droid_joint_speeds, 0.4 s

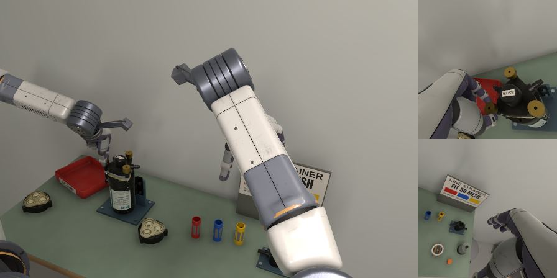R joints 105 53 -69 113 -101 98 -123, 513 -216 474, 0 0 -100, 100 0 0, 96, tips 15 -12 123, 21 106 124, 4 106 125, -13 107 122, -28 104 102. L joints 99 55 -112 114 53 -85 110, 544 302 206, 1 -1 -100, -71 -71 0, 7, tips 14 -32 124, 16 -63 125, 6 -44 63, -10 -42 56, -22 -42 51. Torso joints 759. Camera 13 -544 875, 66 55 -52, 67 -74 6

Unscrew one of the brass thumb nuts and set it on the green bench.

[-0.01, 0.01, -0.01, 0.03, -0.01, -0.01, 0.02, 0.00, 0.000, 0.000, 0.000, 0.000, 0.000, 0.000, 0.000, 0.000, 0.000, 0.000, 0.000, 0.000, 0.000, 0.000, 0.000, -0.20, -0.39, 0.23, -0.55, 0.56, -0.71, 1.15, 1.00, 0.001, -0.014, -0.006, 0.002, 0.011, -0.004, 0.000, 0.000, 0.000, 0.000, 0.000, 0.000, 0.000, 0.000, 0.000, 0.009]
